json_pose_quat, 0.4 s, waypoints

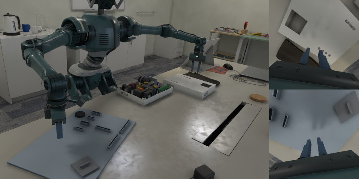R 456 -583 72, 0 1 -100, 88 -48 0, 21. L 495 484 117, 0 0 -100, -92 -38 0, 30. Base. Camera 1103 -956 578, -57 72 -40, 76 65 7
{"right": {"position": [0.456, -0.583, 0.072], "rotation": [0.004, -0.860, -0.510, -0.002], "gripper": 0.021}, "left": {"position": [0.495, 0.484, 0.117], "rotation": [0.001, -0.832, 0.555, -0.001], "gripper": 0.030}, "base": [0.000, 0.000, 0.000]}

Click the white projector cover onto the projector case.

{"right": {"position": [0.457, -0.582, 0.072], "rotation": [-0.002, -0.861, -0.508, -0.003]}, "left": {"position": [0.496, 0.484, 0.117], "rotation": [-0.002, -0.833, 0.553, 0.000]}, "base": [-0.005, 0.033, -0.071]}
